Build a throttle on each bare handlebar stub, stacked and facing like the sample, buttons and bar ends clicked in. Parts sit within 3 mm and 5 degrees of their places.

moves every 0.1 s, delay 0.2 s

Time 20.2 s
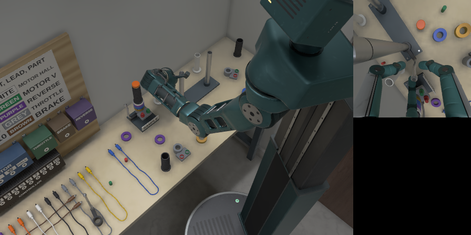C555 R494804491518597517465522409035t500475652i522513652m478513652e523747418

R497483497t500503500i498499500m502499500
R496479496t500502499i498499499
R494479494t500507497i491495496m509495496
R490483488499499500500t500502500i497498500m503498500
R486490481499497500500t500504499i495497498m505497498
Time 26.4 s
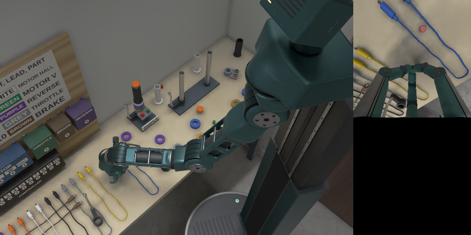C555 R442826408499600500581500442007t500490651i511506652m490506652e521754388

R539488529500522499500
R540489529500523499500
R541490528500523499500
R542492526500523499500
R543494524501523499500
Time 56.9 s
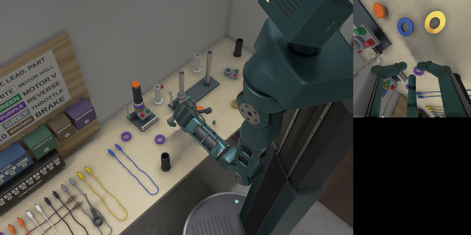C555 R504813460479595523467516407028t500478652i519511652m481511652e555762381

R498501500 B537498433
B535498436
B531498444
B524499456
B515499473
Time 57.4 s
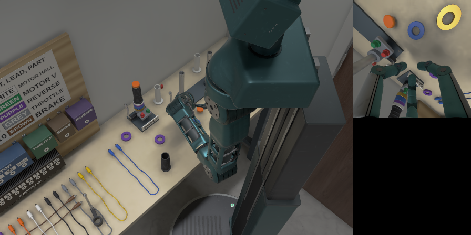C555 R503813472486595527446516417028t500478652i519511652m481511652e536762384

B506500489
R501499499
hold
hold
hold
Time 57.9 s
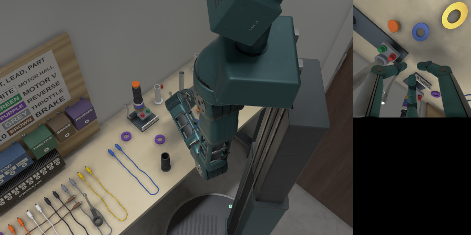C555 R504813476488595528440516421028t500478652i519511652m481511652e529762386

hold
R498501499
R498501496
R494502491
R489504487500502501500
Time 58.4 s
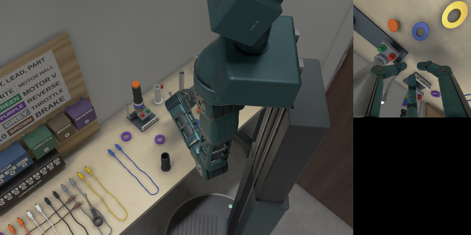C555 R504813476488595528440516421028t500478652i519511652m481511652e529762386

R481506482499504502500
R474507477498507504500
R466508475497513507500
R461508475496518509500
R457506478494521511500
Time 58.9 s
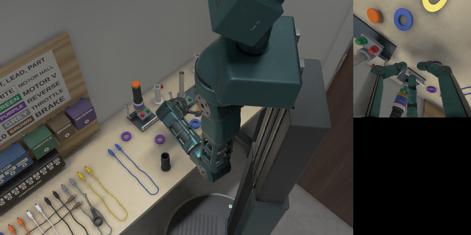C555 R494816466486595528433512427028t500478652i519511652m481511652e531762384

R455504480493523512500
R454503483493523513500
R454504484492523513500
R454503484492523512500
R453503484491523512500
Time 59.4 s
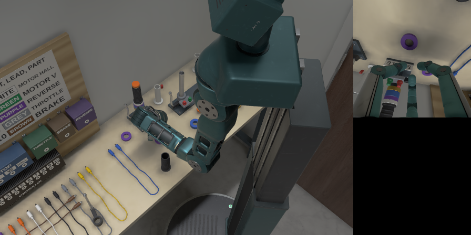C555 R471819455477594527409489459028t500478652i519511652m481511652e523762392

R453503484490523511500
R454502483489523509500
R455502481488523507500
R455501479488523506500
R457499476487523504500
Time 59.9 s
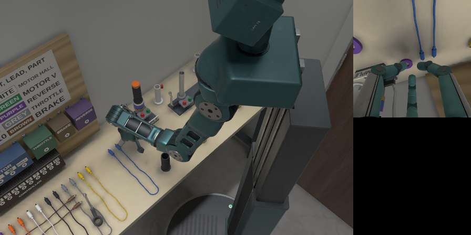C555 R446821446471593523405469504028t500478652i519511652m481511652e506758401

R459497473486523501500
R463494470486524499500
R467491467486524497500
R472488464486524495500
R476485462487524493500
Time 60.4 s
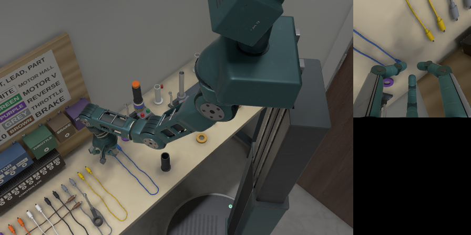C555 R425820431477596513418473551028t500478652i519511652m481511652e485748407

R482483461487524492500
R488481460488524491500
R493479459489524490500
R496478459490524490500
R499479459491523490500
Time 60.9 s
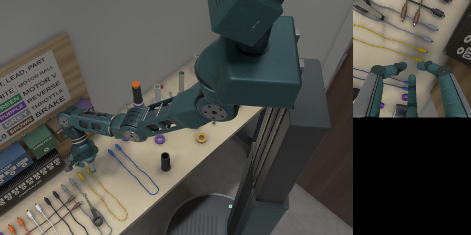C555 R415811409495600498448499585028t500478652i519511652m481511652e470737407

R502480459493521490500
R503482461495516492500
R504486465497511495500
R505492472498506497500
R505497480499503498500
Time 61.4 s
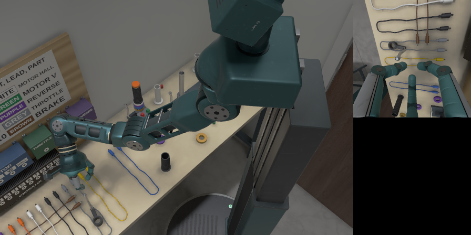C555 R416800387508599485483516597028t500478652i519511652m481511652e472739400

R503501489
R501503495
R500502499
hold
hold
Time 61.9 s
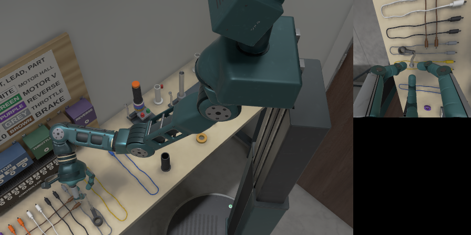C555 R417800379510598484488517598028t500478652i519511652m481511652e475742396

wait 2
R500501500
R501503500
R502507499
R502512498
R502516497
R502518496
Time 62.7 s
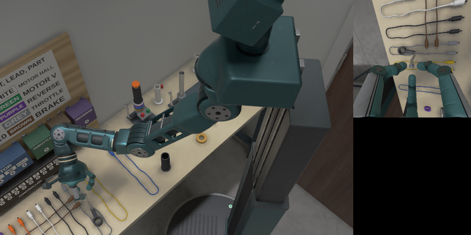C555 R418801379510598484488517598028t500478652i519511652m481511652e475743396

R501517497
R501515498t500502500i499499500m502499500
R501509499t500504500i497498500m504498500
R501504499t500504500m504497500
R500502499t500504500i497498500m504497500
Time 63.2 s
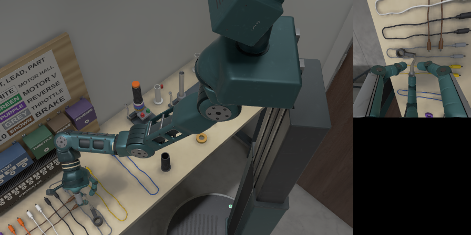C555 R418810377510598484488517598027t500478652i519511652m481511652e474742395

Rt500504500i497498500m505497500
Rt500504500i497498500
Rt500504501i497498501m505497500
R500500500499500500500t500504500i496498500m505497499
Rt500505500i496498500m505497500
